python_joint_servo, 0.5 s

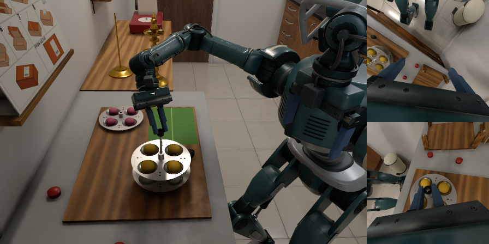R joints 110 54 -107 91 -42 67 -63, 495 -176 220, 0 67 -74, 100 0 0, 19. L joints 154 42 -110 108 141 -101 63, 309 170 391, 0 0 -100, 0 100 0, 110. Torso joints 317. Base. Camera 740 453 729, -37 -72 -58, -90 44 3
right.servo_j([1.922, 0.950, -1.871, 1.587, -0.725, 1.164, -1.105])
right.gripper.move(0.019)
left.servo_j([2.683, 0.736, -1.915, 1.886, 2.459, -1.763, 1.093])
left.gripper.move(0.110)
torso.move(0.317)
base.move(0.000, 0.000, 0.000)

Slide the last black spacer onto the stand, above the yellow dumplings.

right.servo_j([1.881, 0.959, -1.877, 1.602, -0.743, 1.128, -1.126])
right.gripper.move(0.000)
